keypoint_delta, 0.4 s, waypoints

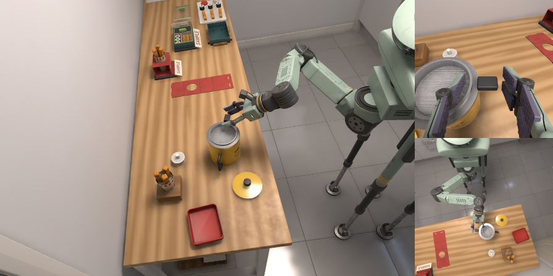R -18 823 720, -79 58 20, 24 0 97, 61. Base. Camera 976, -10 79 60, 99 12 0

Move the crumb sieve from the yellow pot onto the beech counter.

R499500500512502538492502460 B500500500
